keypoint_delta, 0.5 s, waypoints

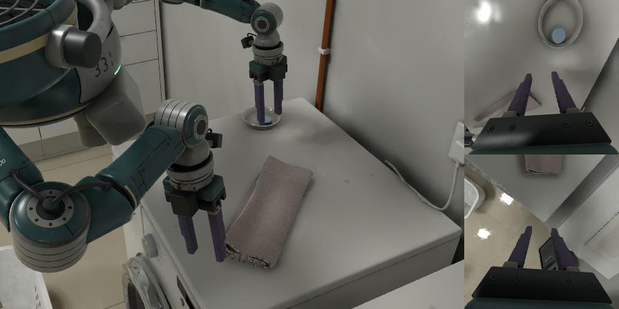R -35 626 620, 13 99 -4, 88 -13 -45, 41. L 94 682 1123, 7 100 -4, 79 -3 61, 41. Camera 772, 1 58 81, 100 -1 0

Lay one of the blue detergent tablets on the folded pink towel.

R500500500 L500519579490502499477498519
